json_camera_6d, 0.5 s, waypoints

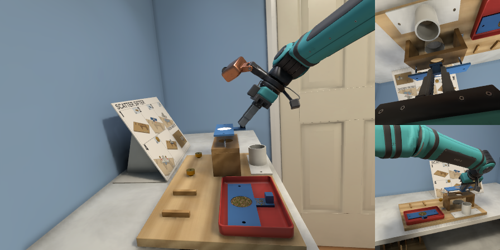R 175 -10 656, -57 78 25, -18 18 -97, 17. Camera 279, -10 -98 -16
{"arm": {"position": [0.175, -0.010, 0.656], "rotation": [0.799, 0.600, -0.040, -0.180, 0.176, -0.968], "gripper": 0.017}}

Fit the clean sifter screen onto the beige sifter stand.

{"arm": {"position": [0.177, -0.003, 0.658], "rotation": [0.800, 0.599, -0.039, -0.181, 0.179, -0.967], "gripper": 0.000}}
